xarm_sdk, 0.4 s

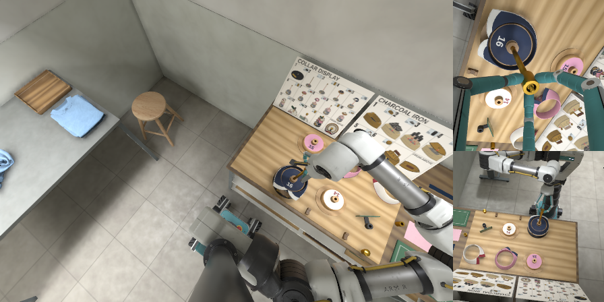R 424 -117 290, 28 -3 -96, 96 -7 29, 18, tips 0 -14 198, 13 9 199, -14 9 199. Base. Camera 63 25 1036, 29 21 -93, 58 -82 0
arm.set_servo_cartesian([424.4, -117.1, 289.8, 163.4, 0.3, 86.0])
arm.set_gripper_position(90)
arm.move_thumb(0.0, -13.9, 198.4)
arm.move_index(13.1, 8.7, 199.0)
arm.move_middle(-14.5, 9.2, 198.7)
base.move(0.0, 0.0, 0.0)

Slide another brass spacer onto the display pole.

arm.set_servo_cartesian([423.4, -117.2, 194.2, 163.5, 0.3, 86.0])
arm.set_gripper_position(19)
arm.move_thumb(0.0, -4.1, 195.4)
arm.move_index(-4.8, 0.9, 192.8)
arm.move_middle(3.3, 1.6, 191.7)
